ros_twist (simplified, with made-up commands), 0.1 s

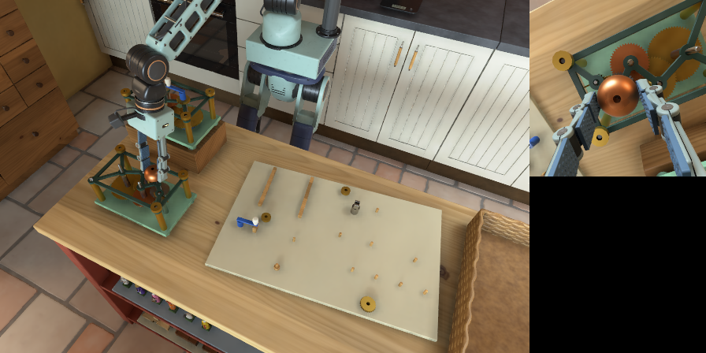R 689 -67 989, 23 -5 -97, -18 -98 0, 50. Base. Camera 1120 446 1703, -58 -26 -77, -43 90 1

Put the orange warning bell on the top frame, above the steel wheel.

twist: {linear: {x: 0.001, y: -0.001, z: -0.115}, angular: {x: 0.00, y: 0.00, z: 0.00}}
gripper: {position: 0.040}
cmd_vel: {linear: {x: 0.000, y: 0.000}, angular: {z: 0.00}}
